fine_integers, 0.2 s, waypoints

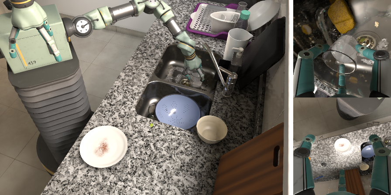R 383 38 1340, 0 0 -100, 0 100 0, 142, tips 0 -82 147, 71 41 147, -71 41 147. L 280 776 839, 16 34 -93, -40 -84 -38, 72, tips 0 46 146, 38 -22 146, -38 -21 146. Camera 1091 85 1826, -59 27 -76, 41 91 1
38250,3848,134038,13,-31387,57,14210,0,-8181,14669,7069,4079,14675,-7068,4080,14675,28005,77560,83891,-26935,6051,-1230,7238,0,4588,14632,3784,-2156,14630,-3770,-2101,14629

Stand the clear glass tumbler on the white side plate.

38146,3781,134085,24,-31407,22,14210,0,-8180,14669,7068,4079,14675,-7068,4079,14675,26347,74041,93506,-26860,6082,-1170,5780,0,2617,14177,1182,-741,13763,-1185,-717,13756
